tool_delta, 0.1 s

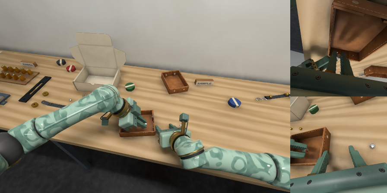R 82 524 290, -25 62 74, 97 13 21, 54. L -8 492 291, 57 82 4, -5 -1 100, 12. Base. Head 0 48. Camera 1330, 0 74 67, 100 0 0

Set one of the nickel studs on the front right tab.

R500500500 L501500512501499499488 B500500500
